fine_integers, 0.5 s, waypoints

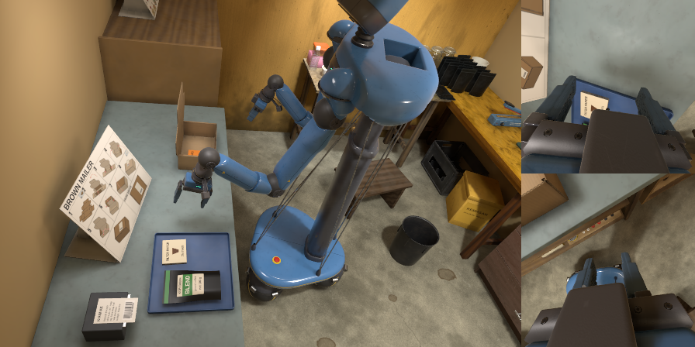R 396 -193 925, 38 1 -93, 0 -100 -1, 40. L 496 431 919, 25 11 -96, -91 -32 -27, 94. Base. Camera 211 1308 1983, 4 -72 -69, -97 -20 16
39588,-19251,92470,-30712,45,-5991,4025,49575,43099,91901,-23629,16736,-1992,9364,0,0,0

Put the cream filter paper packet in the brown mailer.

39595,-19228,92469,-30722,46,-5987,4025,49052,59107,90251,-25840,17365,-127,9365,1,-1,2
